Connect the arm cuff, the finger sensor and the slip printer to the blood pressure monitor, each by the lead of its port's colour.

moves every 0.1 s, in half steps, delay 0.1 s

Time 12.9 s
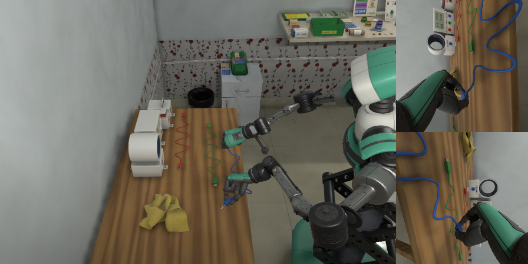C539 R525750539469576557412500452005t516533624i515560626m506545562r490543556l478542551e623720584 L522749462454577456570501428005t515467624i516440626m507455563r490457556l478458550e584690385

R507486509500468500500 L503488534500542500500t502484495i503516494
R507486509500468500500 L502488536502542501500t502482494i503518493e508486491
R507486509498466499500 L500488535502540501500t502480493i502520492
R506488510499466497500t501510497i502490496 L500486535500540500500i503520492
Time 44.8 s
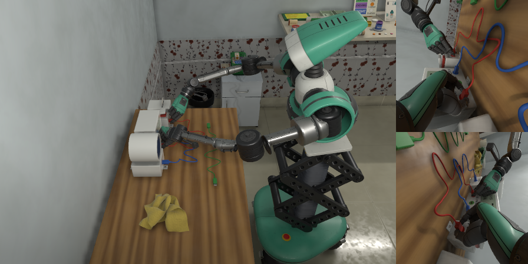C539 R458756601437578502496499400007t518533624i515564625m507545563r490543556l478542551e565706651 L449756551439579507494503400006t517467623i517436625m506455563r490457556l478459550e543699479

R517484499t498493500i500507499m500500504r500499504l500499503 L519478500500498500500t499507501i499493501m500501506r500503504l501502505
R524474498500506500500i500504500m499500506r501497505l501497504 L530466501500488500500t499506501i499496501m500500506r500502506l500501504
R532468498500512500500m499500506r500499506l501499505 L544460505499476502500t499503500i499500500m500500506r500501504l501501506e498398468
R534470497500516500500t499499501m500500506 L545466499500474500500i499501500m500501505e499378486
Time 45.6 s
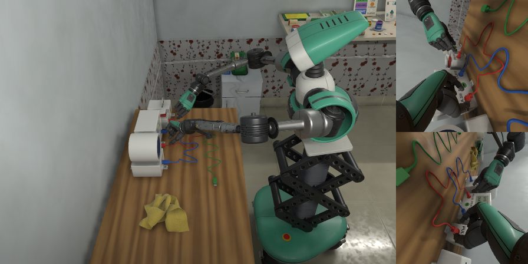C539 R468748600438578512481499402016t516525625i516569625m506543573r490540565l478539558e573700661 L461748549438578493515502401016t515475624i515431626m507456573r490460564l478461559e543673471

R533494492502532501500 L541500466498464499500r500500502
R536502491502536501500 L544502457499460502500
R533502492500538500500 L545500455499460502500
R533504492500538500500 L547504456499460502500
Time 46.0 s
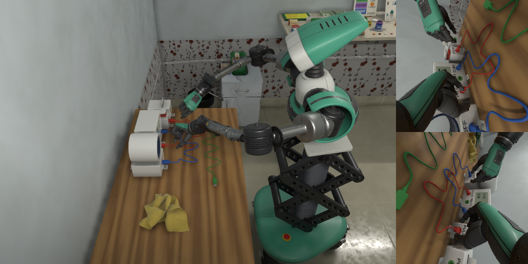C539 R475747599442577525461500408017t515525625i515569625m507544574r490541566l478539560e576700663 L470748541442579478538502408016t515475624i515431626m507456574r490460566l478461560e547680460

R533506492500538500500 L546504458497460501500
R533504492502538501500 L544506457497460501500
R533504492502538501500 L544504457497458501500
R534504490502538501500 L545506455497458501500e504502493
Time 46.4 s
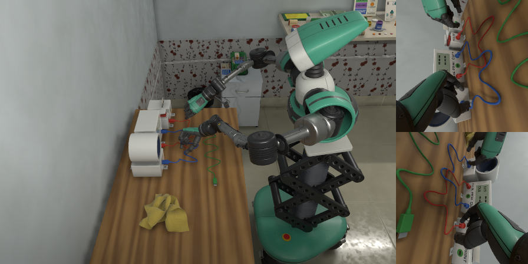C539 R481748598449577538441500420017t515525625i515569625m507544574r490541566l478539560e577703662 L478748533449578464559502419016t515475624i515431626m507456574r490460566l478461560e549682457

R533504492502538501500 L545504455496460500500
R533504492502536501500 L545506455497460498500
R535506493502536501500 L545506455497460498500
R535506493502536501500e478518475 L545506455497460501500
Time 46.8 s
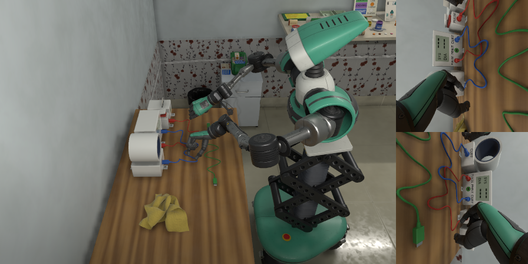C539 R489749597462577551420500440017t515525625i515569625m507544574r490541566l478539560e574708657 L488749522462577449581501442016t515475624i515431626m507456574r490460566l478461560e550684455

R533504492502538501500 L544506454497460501500
R533504492502538501500 L544506454497458498500e499506502
R533504492500538500500 L544506454497458498500e497494505
R532504493500536500500 L545506455497460498500e497494505
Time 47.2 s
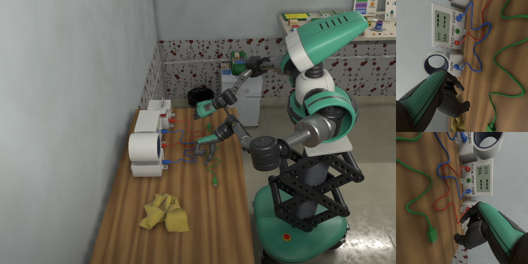C539 R497750596476576560407500463017t515525625i515569625m507544574r490541566l478539560e569712652 L498750512478577440594501467016t515475624i515431626m507456574r490460566l478461560e550685454

R532506493502536501500 L545506455496460500500e499504502
R532506493503536499500 L544506454497460498500e502510497
R532506493503536499500 L541506455498460499500e504510493
R521502496502524501500 L528504468498472499500
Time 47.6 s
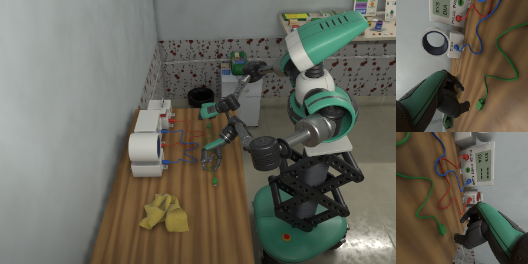C539 R504752594491576564401500487017t515525625i515569625m507544574r490541566l478539560e565716645 L507752503495576435600501494016t515475624i515431626m507456574r490460566l478461560e551686453

hold
R502500501500502500500
hold
hold
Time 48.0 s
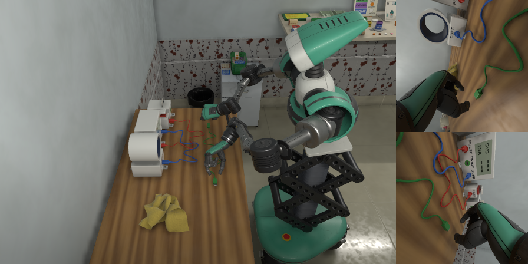C539 R506752594496576565400499495017t515525625i515569625m507544574r490541566l478539560e564717643 L510752500501576435600501503016t515475624i515431626m507456574r490460566l478461560e551687453

R500498500
R500502500 L502502501
R499522502498500499500 L502522501502500501500
R497546501497500498500 L500546500504500500500
R497556501 L500558500
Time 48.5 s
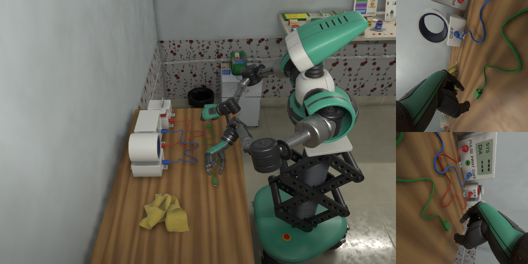C539 R506755594497576564400500495017t515525625i515569625m507544574r490541566l478539560e565719643 L510755500501576435600501503016t515475624i515431626m507456574r490460566l478461560e551689453

R497550501 L500552500
R500530500 L500532500
R502512501
hold
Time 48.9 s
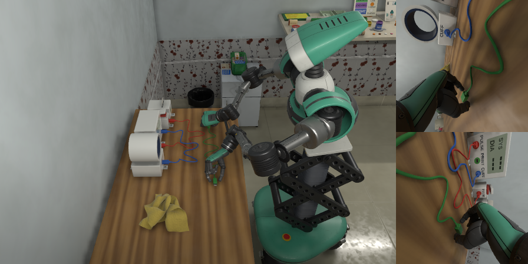C539 R505763594497577564400500495017t515525625i515569625m507544574r490541566l478539560e567721643 L510763500501577436600501503016t515475624i515431625m507456574r490460566l478461560e551692454

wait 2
Lt501500501
Rt501503500i500498500 Li500503500
Rt501505500i501493500 Lt500494500i500506500
Rt501506500i501489500
Rt500505500i500495500 Lt501494500i501507500
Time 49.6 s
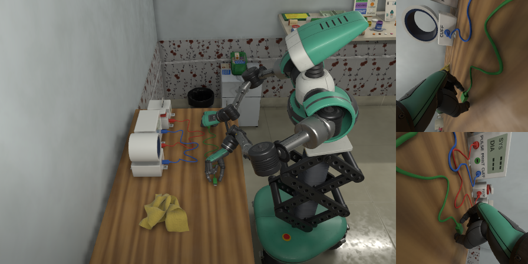C539 R505763594497577564400500495012t515528625i515566626m507544574r490541566l478539560e567721643 L510763500501577436600501503013t514473624i515433626m507456574r490460566l478461560e551692455

Rt500505500i500494500 Lt501496500i501507500
Rt500505500 Lt501496500i501507499
Rt501506498i501492498l501500499 Li501507498
Rt502513495i503485494m500500497r500500497l501500497 L503502499t501490497i502514496m500500498r500500498l501500498
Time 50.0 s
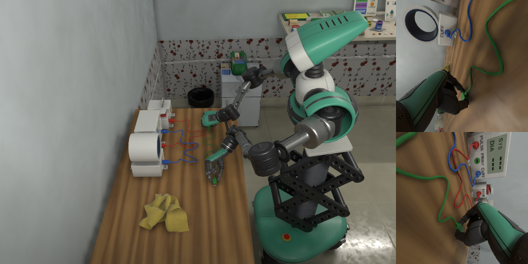C539 R505763594497577564400500495006t515532625i515562626m506544574r490541566l478539560e567721643 L510763500501577436600501503006t515468624i515437626m507456574r490460566l478461560e551692454

Rt502515494i503482493 Lt502483494i503520493m500500497r500500497
Rt502517494i503482493m500500497r500500497 Lt503480493i504522492m500500497l501500497
Rt502518494i503482493m500500497r500500497l501500498 Lt502481493m500500497r500500497
Rm500500497l501501498 Lm500500497r500500497l501500497
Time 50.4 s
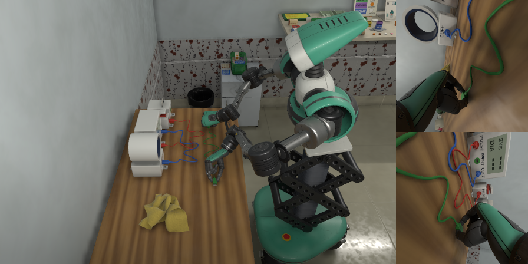C539 R505763594497577564400500495004t515533624i516560625m507544571r490541563l479539557e567721643 L510763500501577436600501503003t515466624i516439626m507456571r490460563l479461557e551692454

Rm500500497r500500497l500500498 Lm500500497
Rm500500497r500500497l500500498 Lm500500497r500500497l500500498
Rm500500497l500500498 Lt502483494i503521492m500500497l500500498
Rm500500497r500501497l500501498
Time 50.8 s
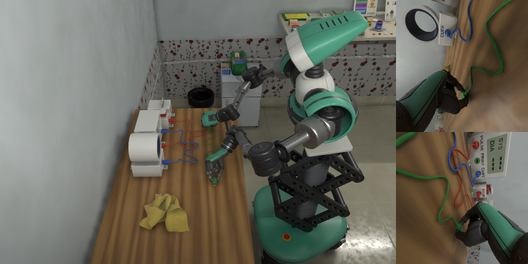C539 R505763594497577564400500495004t515533624i516560625m507544568r490540560l479540554e567721643 L510763500501577436600502503003t515465624i516439626m507456568r490460560l479461555e551692454

R500500500 L503500499i503520492m500500497r500499498l500499498
R500486500500496500500m500500497l500501498 L497482498500508500500
R502472501500490500500 L490462501500516500500t502484495i503519493m500500497r500499498e507470483
R500456504500480500500t502515495i503484494m500501498r500501499l500501499 L480450514500526500500t501489496i502514495m500499498r500499499l500499499
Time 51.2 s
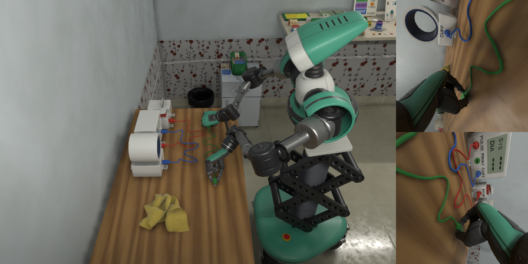C539 R505762594496577564400500493004t515533624i516560625m507544564r490541557l478541551e567720644 L509761500499577436600501499003t515466624i515440626m507456565r490459558l479460552e551690453

R494452510500474500500t501509497i502490497 L475454530501532498500t501493498i501509497
R488460521500468500500t500507498i501492498r499501499e518460548 L470466547498536499500r499499499l500499499
R481474528500464500500r499501499 L466478561500538500500t502490497i502510497r499499499
R478484533500462500500t501508498i501491497 L463488571500540500500t501491497i501509497r499499499
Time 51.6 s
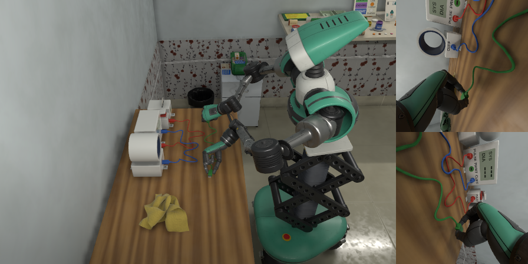C539 R503754597483577562403500474005t515533624i516560626m507545562r490542556l478542551e571713653 L503753507485576437597501477005t515467624i516440626m507455563r490458556l478459551e551685454

R475486534498462499500r500501500 L463488574500542500500t502489497i502511497e486486524
R474486536500462500500t501511497i502488496 L464488572500542500500t501487496i502513496r500499500e486484524
R476488537500462500500t501513496i502487496 L465488570502542501500t502485495i503515495e489486519
R476490537500462500500t502515495i503485495 L464490569502540501500t502483495i503518494e489490519
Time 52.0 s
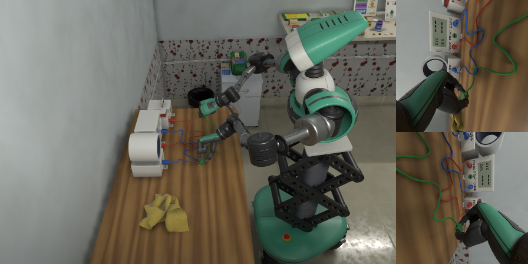C539 R498751603470577557412500453005t515532624i516560625m507545562r490543556l478542551e577707661 L496751520470576443589500454004t515467624i516440626m507455563r490457556l478459551e548683458

R474488536497460501500t502517494i503484494 L461488570502542501500t502481494i503519493
R473488538497460501500t502519493i503482492 L463488571500542500500t502480493i503520492
R475488539498462499500 L464488569500542500500t502482494i502519493
R475488539500462500500t502518494i503482493 L464488569502540501500t502484494i502517493
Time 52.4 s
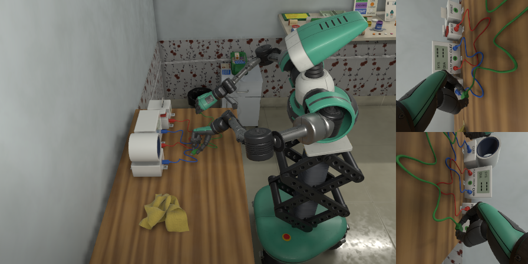C539 R492749611454577545430500428004t515533624i516559625m507545562r490543556l478542551e588698669 L488749537453576455570500428004t515466624i517440626m507455563r490457556l478459551e545681463

R476488537500462500500 L462488568503540499500t502485495i502516494e491488523
R473488538499460502500 L461488570503542499500t502486496i503515495e490486529
R473488538497460501500 L461488570502542501500t503484494i503516494e490486533
R471490536500462500500 L461490565500542500500t502483494i502517494
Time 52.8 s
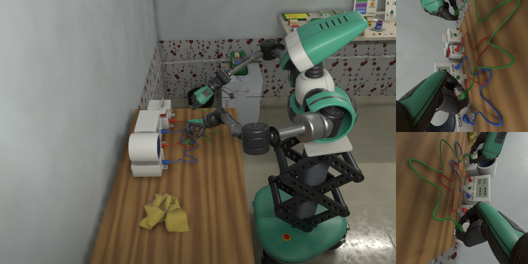C539 R486746618443576531452500412004t515533624i517560625m507545562r490543556l478542551e593693672 L480746551443576470547500411004t515467624i516440626m507455563r490457556l478459551e543679469

R469488533500462500500 L459490562500542500500
R462492529500460500500 L453492549501542498500t502482494i503518493
R454492522499460502500 L449496530501540498500
R455494513499466502500 L451496513503534499500
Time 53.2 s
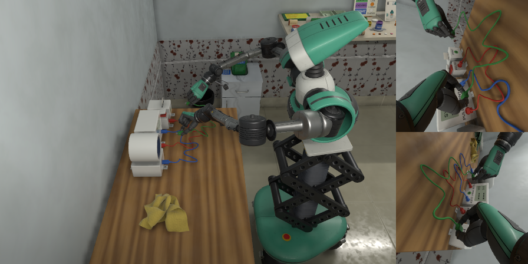C539 R479744624437576515476500403004t515533624i517559625m507545562r490543556l478542551e589693670 L471745564437576487519499402004t515466624i516440626m507455563r490457556l478459551e542675477

R460496504500472500500t503515495i501484494 L459498503502528501500e497484524
R464498502500478500500t503513496i500486495 L462496498502522501500e496512511
R470498499500482500500t503507498i500492497 L469498498500518500500t502486496i502514495e497530501
R484500500i501492498 L482498499500512500500t501488497i501513496e499524497
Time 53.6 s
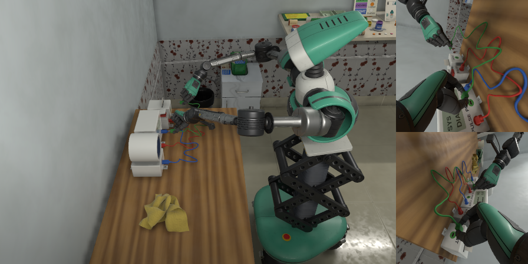C539 R471744625435576503495499400005t516533624i516560625m507545562r490543556l478542551e581697666 L462744565435576499501500400004t515466624i516440626m507455563r490457556l478459551e541676481

R496498500502496501500t501507498 L496500500t501489496i501512496
L503500499t501492497i500508497
Lt501492498i501508498
R500500500
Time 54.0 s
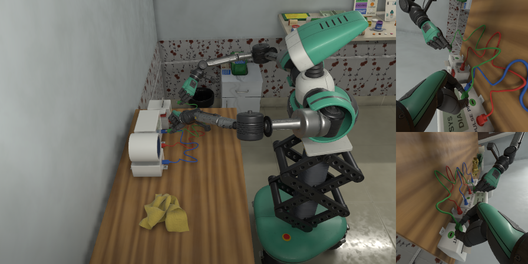C539 R470744625435576501498500400005t517533624i515560626m507545562r490543556l478542551e580697665 L461744565435576502497500400005t515467624i515440626m507455563r490457556l478459551e541677480

Li501509497
hold
L500500500i501509497
Rt499507498
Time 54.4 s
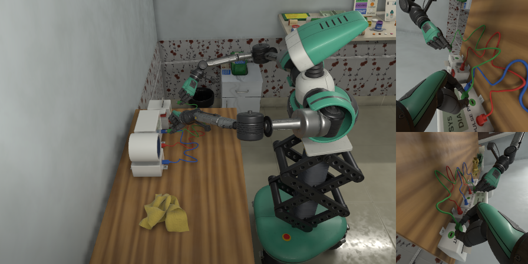C539 R469744625435576501498500400005t517533624i515560626m507545562r490543556l478542551e580697665 L461744565435576502497500400005t516467624i515440626m507455563r490457556l478459551e541677480

hold
Lt501490497
hold
R500500500 L500500500
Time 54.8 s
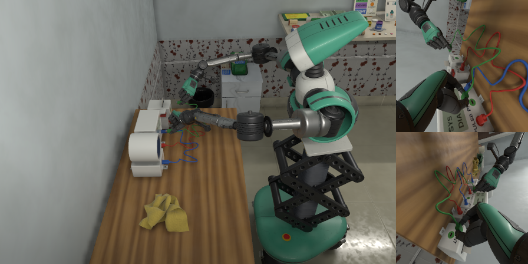C539 R469744625435576501498500400005t516533624i515560626m507545562r490543556l478542551e580697665 L461744565435576502497500400005t516467624i515440626m507455563r490457556l478459551e541677480

R491518499500498500500 L491518499502500501500
R478540501 L479538499
R469556500500496500500e465522472 L471554502503500499500
R467556501500496500500 L468554502504502500500
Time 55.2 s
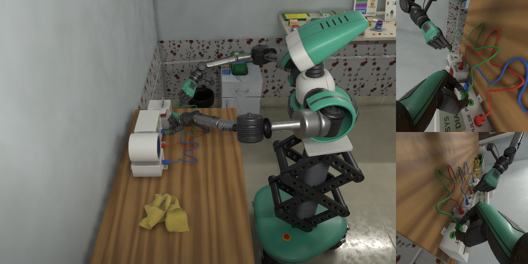C539 R467749625435576500499500400005t516533624i515560626m507545562r490543556l478542551e576700662 L458749565435576502497501400004t516467624i515440626m507455563r490457556l478459551e540685483

R478540501 L478540501i502510497
Rt499507498 L491518499502500501500
R500500500
Ri502491497
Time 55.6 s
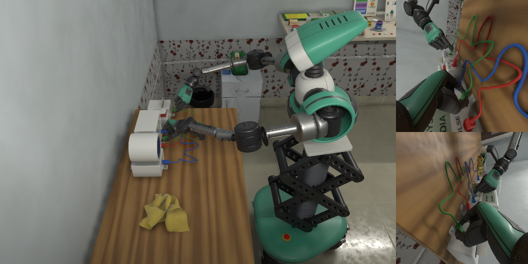C539 R463756625435576499501499400005t516533624i515560626m507545562r490543556l478542551e573702659 L454756566436576504497503400004t516467624i516440626m507455563r490457556l478459551e541692485

hold
Rt501507498
R497498501 L497500498
R493498500 L494500499
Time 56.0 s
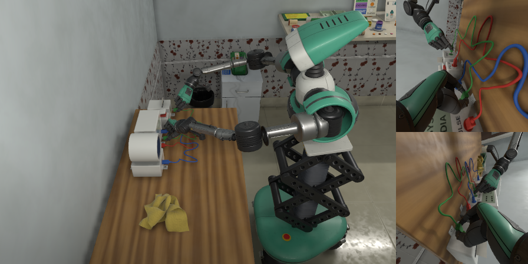C539 R463756625435576499501500400005t515532624i516560625m507545562r490543556l478542551e573702659 L455756565435576504497503400004t516467624i516440626m507455563r490457556l478459551e541692485

R490498501 L491500499
R490500501 L491498499
R491500499 L490498501
R491498499 L491500499
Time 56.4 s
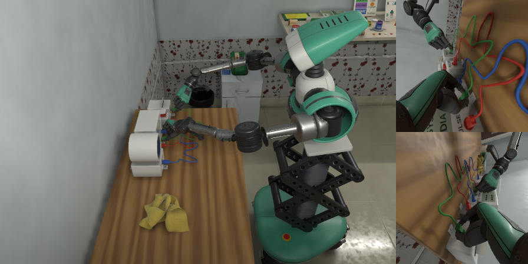C539 R461756625435576499501500400005t515532624i516559625m507545562r490543556l478542551e571703658 L453756565435576504497503400004t516467624i516440626m507455563r490457556l478459551e541694486

R493498500 L493500500t500490497
Rt500510497i501490496 L494500499t499488496i501513496
Rt500512497i501488496 Lt500486495i502515495
Rt500514496i501487495 Lt500484494i503517494
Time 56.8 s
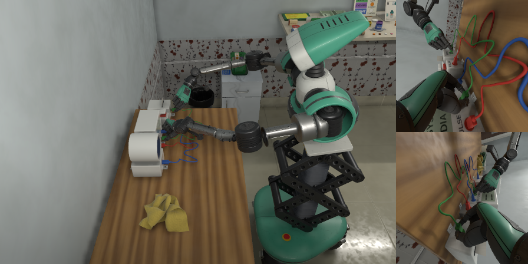C539 R460756625435576499501500400005t516532624i516559625m507545562r490543556l478542551e570703657 L452756566436576504497503400004t517466624i515440626m507455563r490457556l478459551e541695487

Rt500516495i502485494 Lt499483494i503519493
Rt501517495i503484494 Lt500482494i503520493
Rt502524491i505477490m500500501 Lt501475490i505527488
R495502501t503531486i506471485 L493498496t502469486i507532484
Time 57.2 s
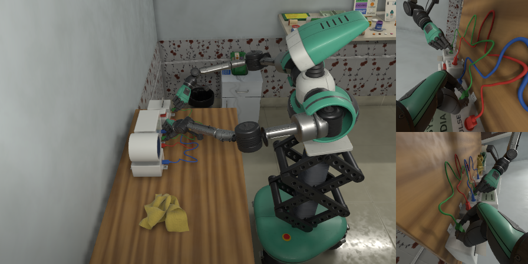C539 R460756625435576499501500400005t516533624i516559625m507545562r490543556l478542551e570703657 L452756566436576504497503400003t517466624i516440626m507455563r490457556l478459551e541695487

R492502502i506470485 L490498494t502468485i507533483
R487502502 L485500494
R482502503 L481500493
R479502504 L476502493
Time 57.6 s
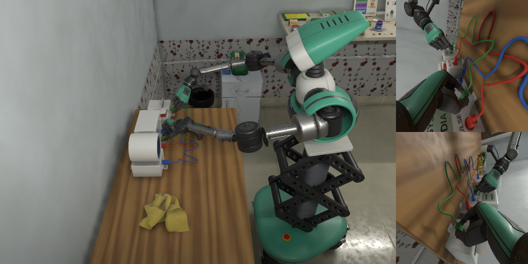C539 R460756625435576499501500400003t517534624i516559625m507545563r490543556l478542551e569703656 L452756566436577504496503400002t517465624i515440626m507455563r490457556l478459551e541696488

R475502506 L473502491
R473504507t501529487i506469484 L468504491t500470486
R473504507t502530486 L468504488
Lt500470486i507534483
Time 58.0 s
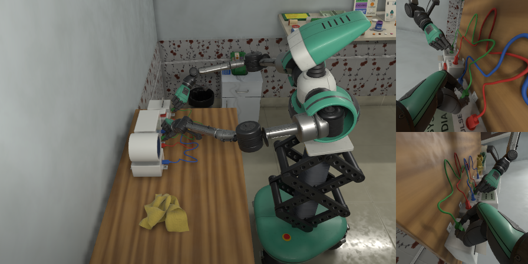C539 R459756625436576499501499400003t518534623i516560625m507545563r490543556l478542551e567704654 L451756566436577505496503400002t520464623i516440626m507455563r490457556l478459551e541697490

R475506506502502501500
hold
R478506506
Rt499524490i505474488 Lt498476490i505529487
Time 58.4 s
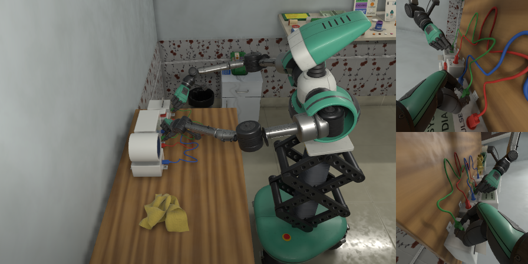C539 R458756625436577499502500400002t520535623i516560625m507545563r490543556l478542551e567703653 L450755566436577505496503400001t522463623i515439626m507455563r490457556l478459551e541698491

R483504506t499509497i501489497 L480506490t499491497i502512496
R488504505t500499500i501500500 L486504492t499501500i499500500
R492504502i500501500 L491504495t499502500i499499500
R500502500t499498500i500500499 L501502498t499503500
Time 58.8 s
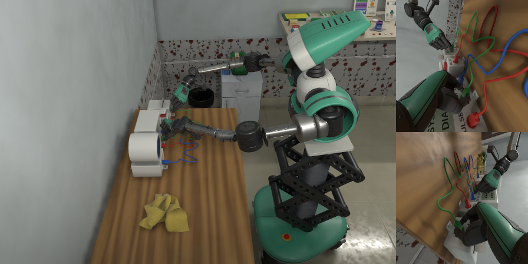C539 R457756626435576499501500400005t521534623i516563626m507545563r490543556l478542551e567703654 L449756565436576504496503400003t523464623i515436627m507455563r490457556l478459551e541697490

R510498499t500498500i500501500 L513498501t499503500i500500499
R517494499t500497500i500502500 L518494501t499505500i500497499m500500501r500500501l500500501
R521496496t500498500 L520498502t497505501m500501505r500502503l500500503e497482486
R523502497t499498500m500500501r500499501l500500501 L521502501t495504501i500498499m500501504r500503504l500501503
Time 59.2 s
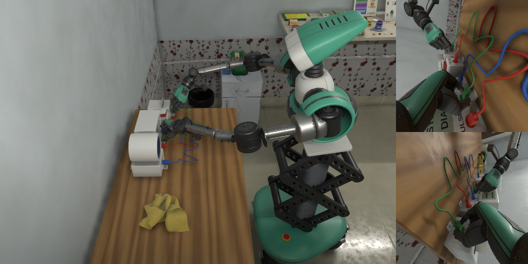C539 R459755625435576500501500400009t521531623i516564625m507545563r490543556l478542551e569703657 L451755565435576504497503400009t521468623i515434626m507455563r490457557l478459551e541695487

R523506497498500499500t497498501m500499505r500497503l500498504 L522506499t495502501i500501500m500502505r500503504l501502505
R523504497t496498501m500500506r500498506l500499503 L523504500m500502505r500501506l501501503
R515500498t496498501m499499506r500500505l501498505 L517502499t498501500l500500503
Rm499501504r500500503l501500503 Ll500500502
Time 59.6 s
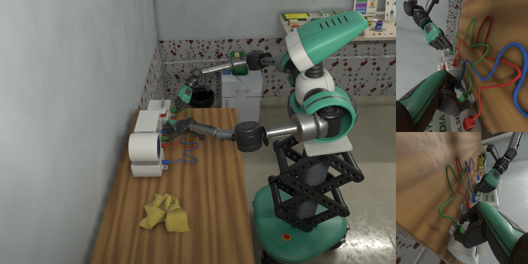C539 R463756625435576499501500400011t518529624i516565625m507544567r490541559l478540554e573703659 L455756565435576504497502400011t516471624i515434626m507458569r490460562l478460556e541692484

Ri499501500m500500502r500500502l500500503 Lm499500502r500500502
Rt499500500m500500502r500500502l500500502 Ll501500501
Rm500500502r500500502 Lm500499502l501500501
Rr500500502 Lm500499501
